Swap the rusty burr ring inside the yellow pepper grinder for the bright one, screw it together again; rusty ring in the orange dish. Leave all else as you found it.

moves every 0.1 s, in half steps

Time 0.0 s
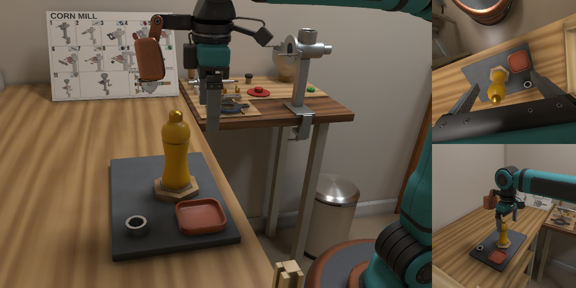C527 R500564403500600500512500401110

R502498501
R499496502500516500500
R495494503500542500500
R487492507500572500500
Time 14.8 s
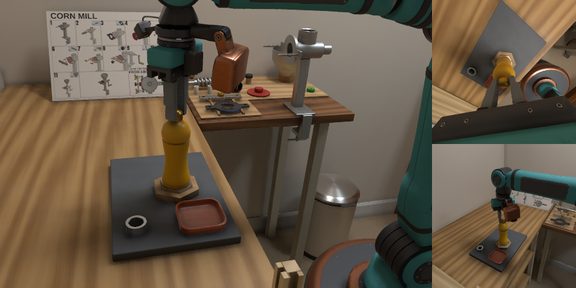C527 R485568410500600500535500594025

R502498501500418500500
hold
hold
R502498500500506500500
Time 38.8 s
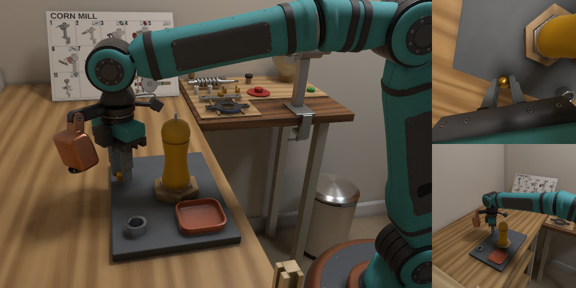C527 R457606414500600500576500436024

R502522500
R502510500500500502500
hold
hold
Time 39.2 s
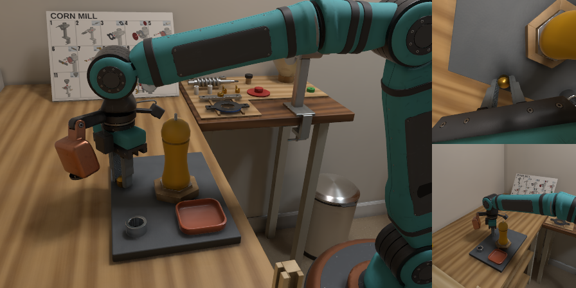C527 R457608414499600500576501435024

hold
R502496500500500500512
hold
hold
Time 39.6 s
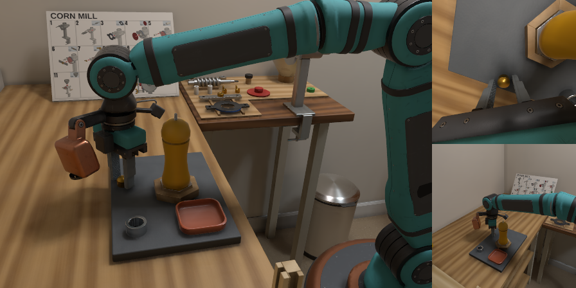C527 R457608413499600500576500435036

hold
hold
hold
R502476501
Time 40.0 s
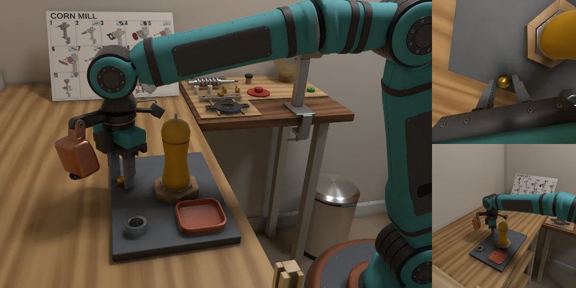C527 R457608413499600500576500435036

R502450501498502500500
R506414501496510509500
R512390499495522522500
R522372497492534535500
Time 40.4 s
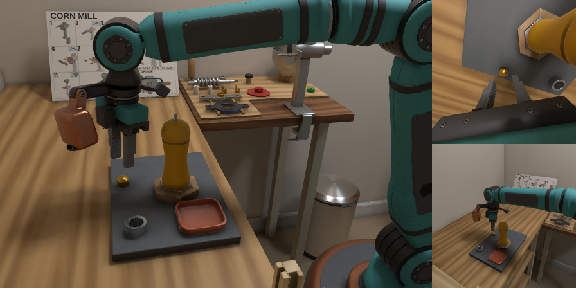C527 R458593413492600498570505429036

R528368495487544542540
R534372496482548545500
R544382496476550547500
R562404493472548548500
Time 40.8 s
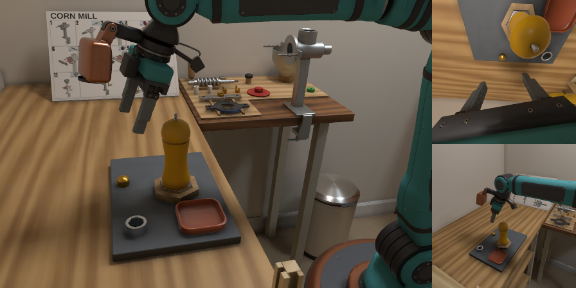C527 R463573413467594494547511413076

R583428493470546548500
R603462492471538542500
R611486492475530535500
R600506495483518523500
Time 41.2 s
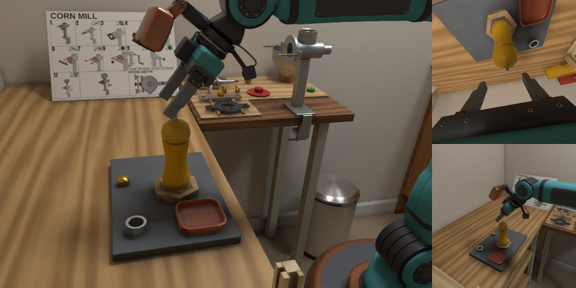C527 R480564411441580490521503402076

R577510496491510512500
R550512496
R530508497
R516502500
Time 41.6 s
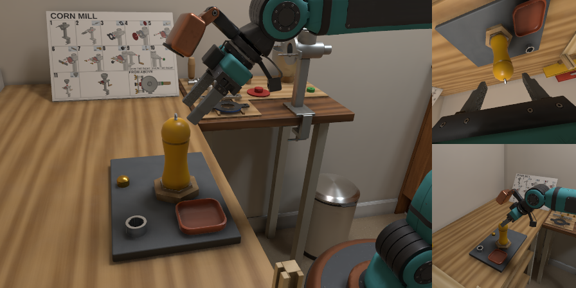C527 R491566411436576489517500401076

R508498500
hold
hold
hold
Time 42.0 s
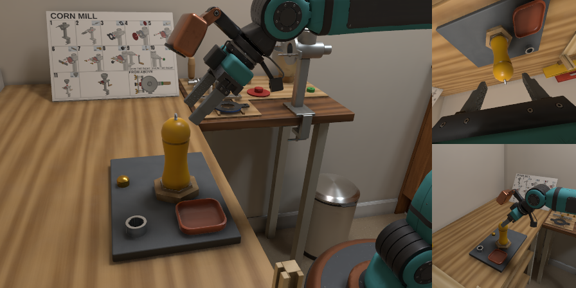C527 R491566411437577489517500401076

hold
hold
R487514499
R474530496
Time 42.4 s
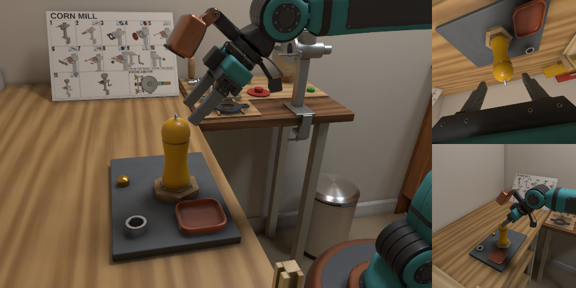C527 R490567411437577489517500401076

R462544495
R464544494
R472534496
R483522496
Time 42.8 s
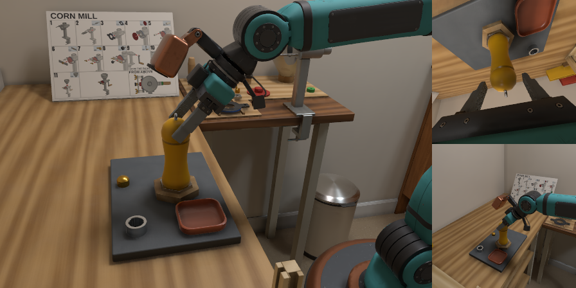C527 R484575409437577489517500401076

R491508498
hold
hold
R502498501498500500469
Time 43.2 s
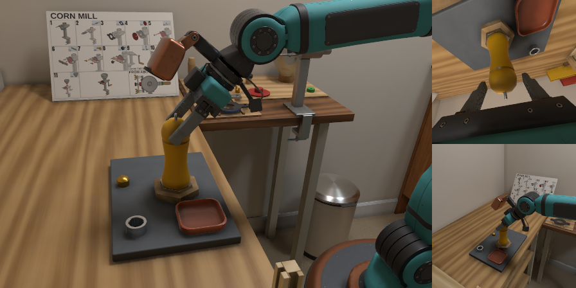C527 R483576409437577489517500401072

hold
hold
hold
hold
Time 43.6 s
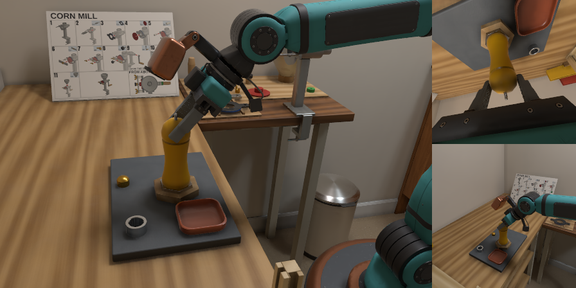C527 R483576409436576489517500401054

hold
R502482500
R502466500
R502448501
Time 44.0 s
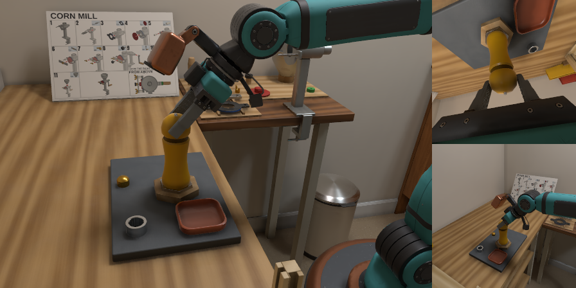C527 R483573409437577489517500401054

R502442501
R502444501
R502452500
R502466500
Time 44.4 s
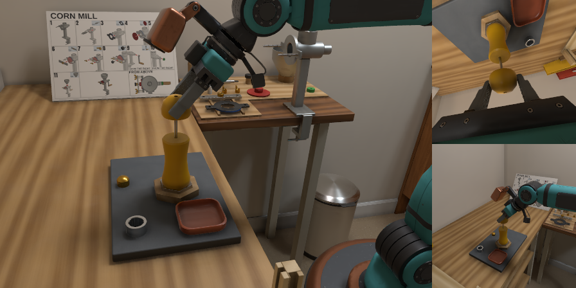C527 R483563409437576489517500401054

R502476500
R502486500
hold
hold
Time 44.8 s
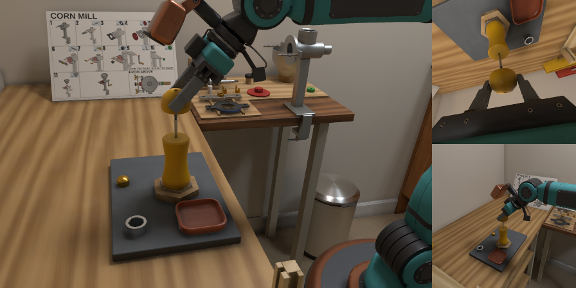C527 R483561409437576489517500401054

hold
hold
hold
hold
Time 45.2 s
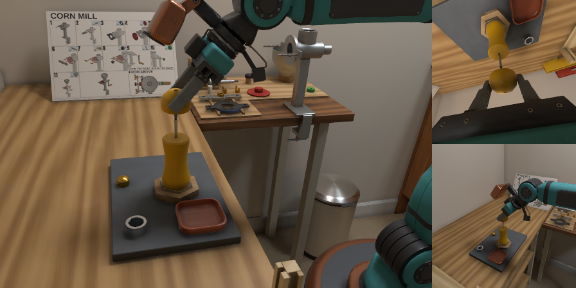C527 R483561409437576489517500401054

R488492519
R472488539502500500500
R448488568502498500500
R433494584500496500500
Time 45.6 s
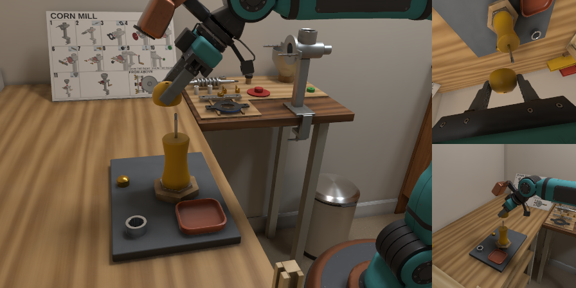C527 R476560417437577489518500402054

R432526586500494500500
R440560576500494500500
R456596558
R469614542500496502500
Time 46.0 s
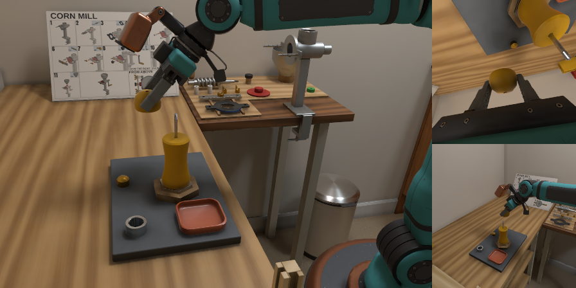C527 R466569429438577486521500402054

R478626530500496502500
R485626522500496502500
R489618515500496500500
R494602510
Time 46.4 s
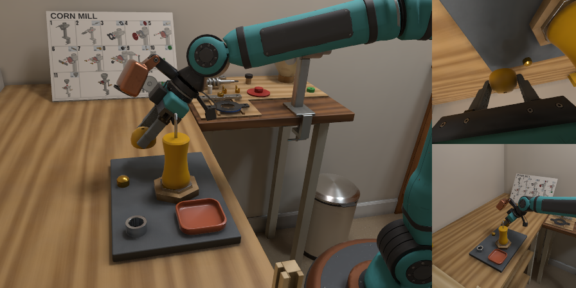C527 R462595434437576484524500403054

R497578507
R501558504
R502538501
R502522500
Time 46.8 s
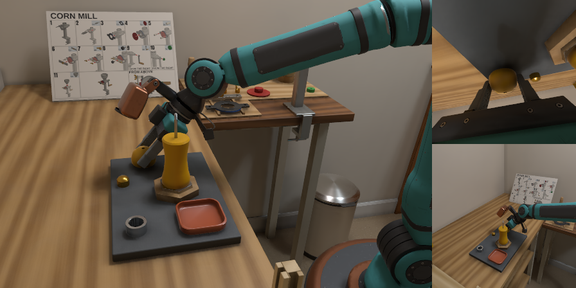C527 R462605435438577484524500403054

R502510500
hold
hold
R502498500500500500514
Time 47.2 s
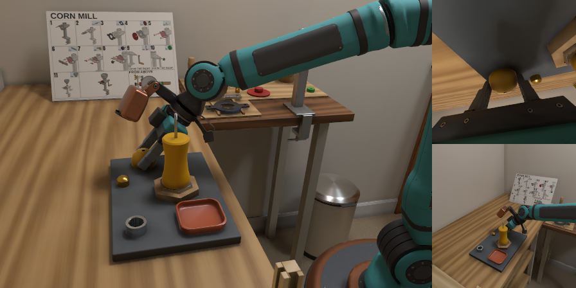C527 R462606435438577484524500403054

hold
hold
R502498500
hold
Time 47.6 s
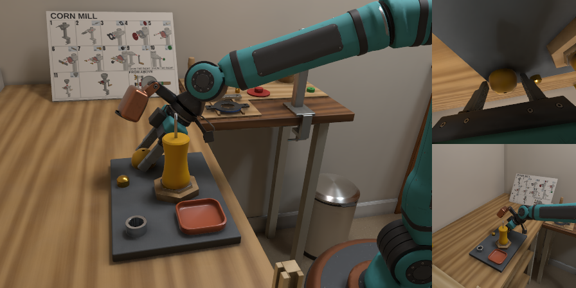C527 R462607435438577484524500403068

hold
R517480502
R534460506500502498500
R550432505489518490500
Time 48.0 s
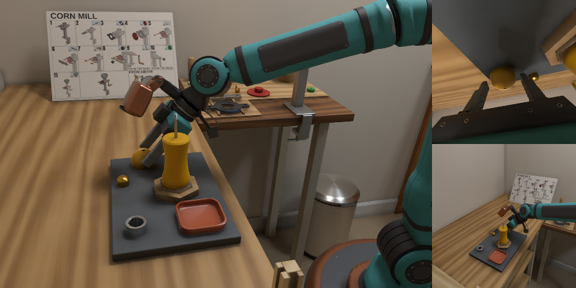C527 R465602435438577485523499403068

R555422497477536481500
R544426486465556473500
R529440477460568468500
R520450473459576467500
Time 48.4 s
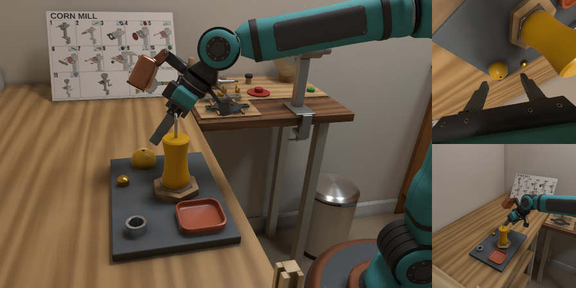C527 R473590433447584488487477404068

R519454469461582464500
R521452468463586464506
R520452464463590466500
R520452462467594465500
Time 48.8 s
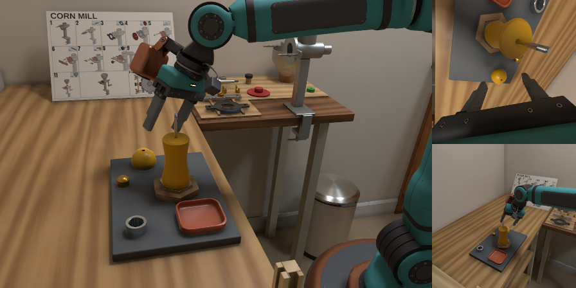C527 R476583428459591491440466427074

R521452460469598466500
R523452460473602465500
R525452457478604466500
R525452457482606467500
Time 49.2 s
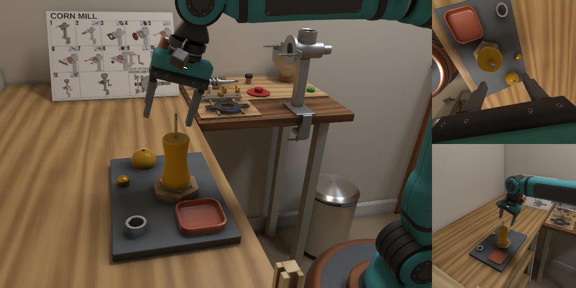C527 R480574419478597496403477493074

R524452455486606468500
R525454457491602469500
R521460460494592473500
R517468469497574478500
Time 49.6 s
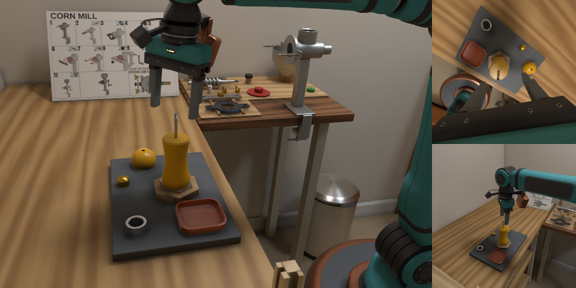C527 R484566412494600500415495552074

R513478478499552486500
R509486488500530490500
R505492495499514494500
R504496499500504498500
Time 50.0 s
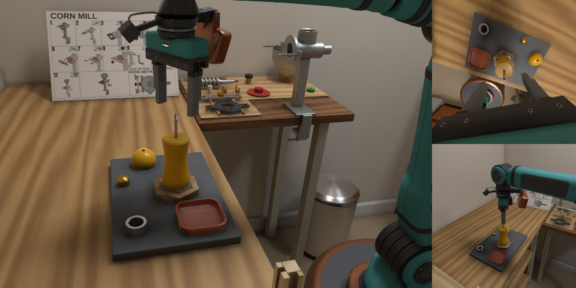C527 R485564410500600500426500567074

R502498500
hold
hold
hold
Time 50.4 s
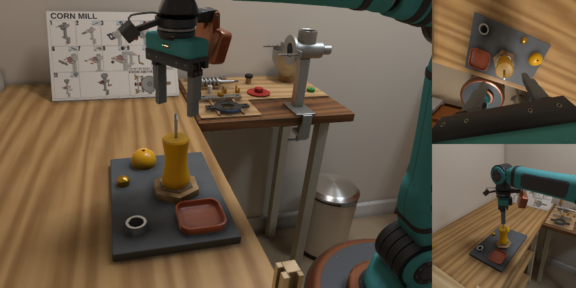C527 R485564410500600500426500567074

hold
R502518501
R502540501
R502562501
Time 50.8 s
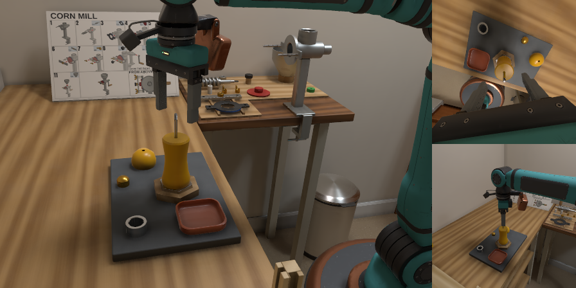C527 R485569410500600500426500567074

R502570500
R502568500
R502558500
R502542501
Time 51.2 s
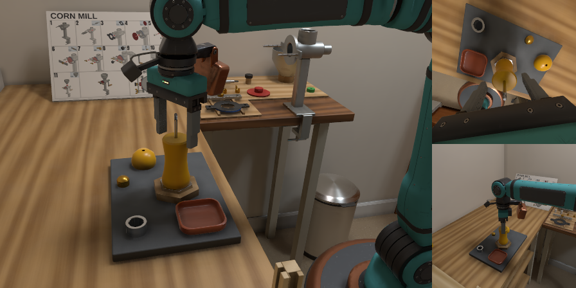C527 R485581410500600500426500567074

R502528501
hold
hold
hold
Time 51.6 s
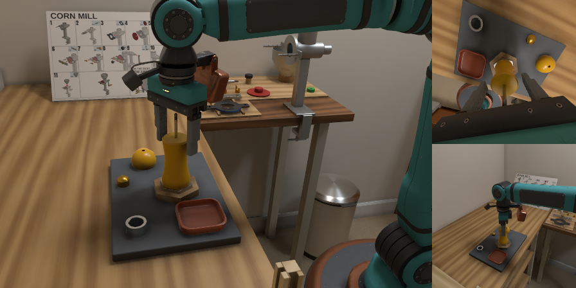C527 R485583410500600500426500567074

R502498500500500500466
hold
hold
hold
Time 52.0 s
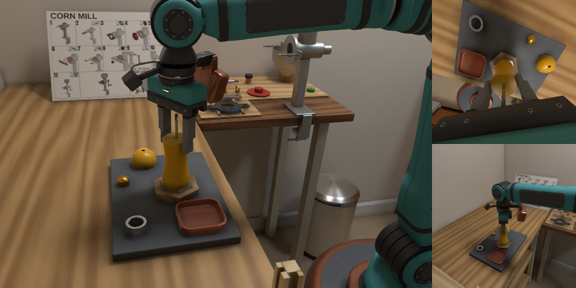C527 R485583410500600500426500567051

hold
hold
hold
hold
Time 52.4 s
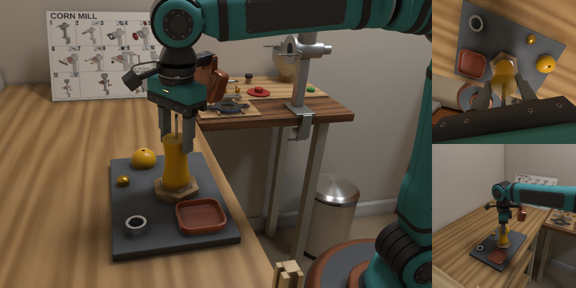C527 R485583410500600500426500567051

R502498501500456500500
R502498501500412500500
R502498501500378500500
R502496500500370500500
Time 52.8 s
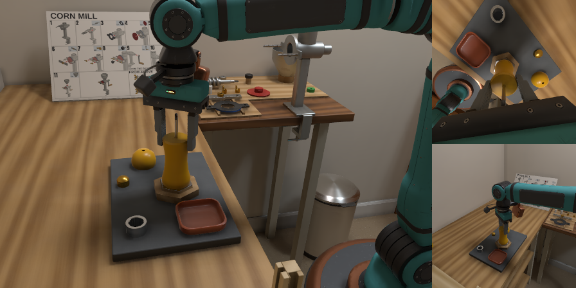C527 R485583410500600500402500520051

R502496500500368500500
R502496500500368500500
R502496500498368500500
R504496499498368500500
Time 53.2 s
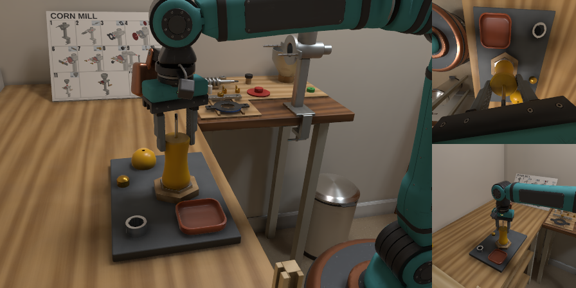C527 R485583410500600500413501450051

R502496500498368500500
R502496501499368502500
R502498501499368502500
R502498500498368500500
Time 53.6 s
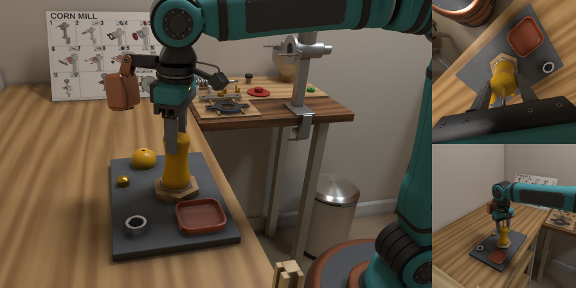C527 R485583410500600500489500401051

R502498500500368500500
R502498500500368500500
R504498499498368500500
R504496499498368499500
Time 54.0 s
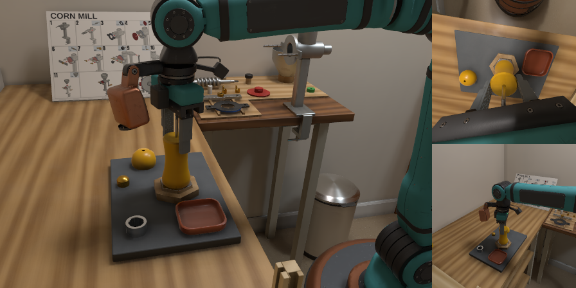C527 R485583410499600501566501425051

R502498500500368498500
R502498500500368498500
R502498501500368498500
R504496501500370498500
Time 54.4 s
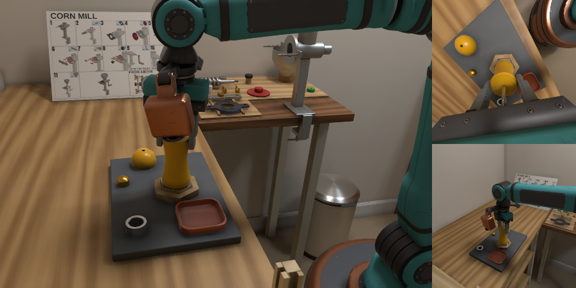C527 R485583410499600500600501498051

R504496501500370498500
R504498501501368498500
R502498501501370498500
R502496501501378498515
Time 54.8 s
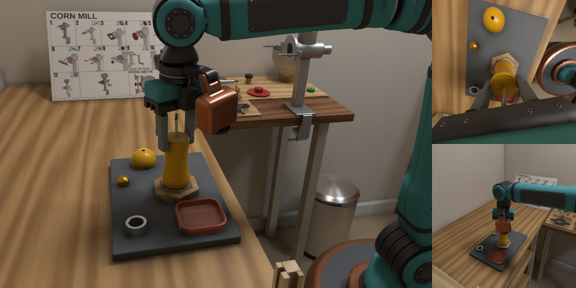C527 R485583410498600500576501565051

R502496501501416498500
hold
hold
R502500500502506500500
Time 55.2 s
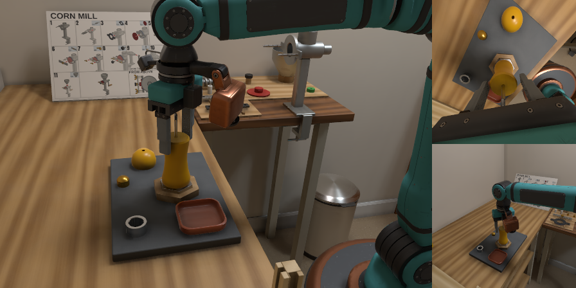C527 R485583410500600500548500588066

R502498500500546500500
R502498500500588500500
R502498501500618500500
R502498501500628500500
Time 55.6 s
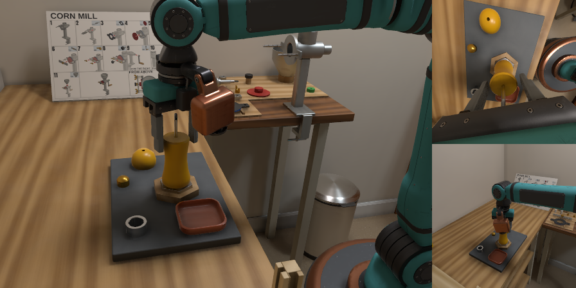C527 R485583410500600500580500560066

R502498501500632500500
R502498500498632500500
R502498500498632500500
R502498500500632500500
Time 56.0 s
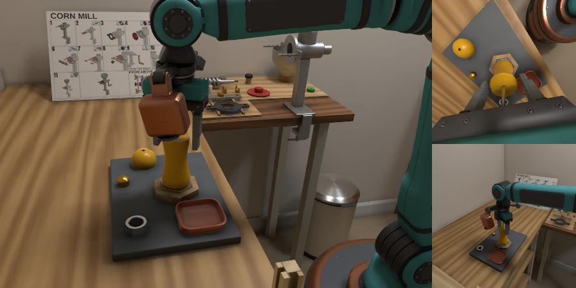C527 R485583410500600500596500471066

R502496501500632500500
R502498501500632502500
R502498501500632502500
R502498500500632500500
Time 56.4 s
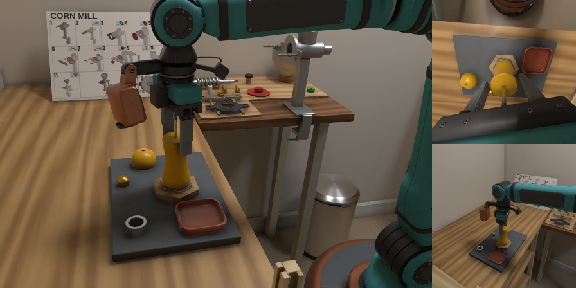C527 R485583410500600500552500414066

R502496500500630500500
R502498500500630500500
R502498501500632502500
R502498500500632500500
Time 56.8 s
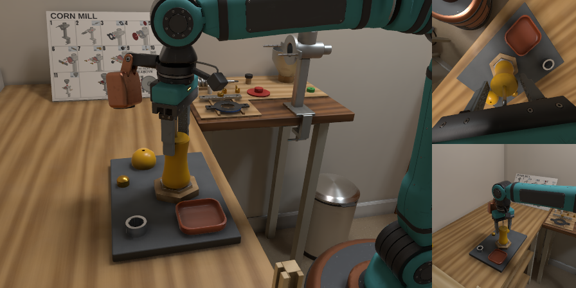C527 R485583410500600500462500407066

R502496500500632500500
R502496500500632500500
R502498501500632500500
R502498501500632500500
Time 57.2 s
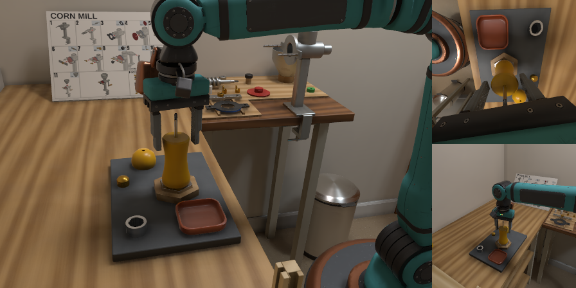C527 R485583410500600499406500466066

R502498500500630500500
R502498500502630500500
R502498500500630500500
R500498500500622500500
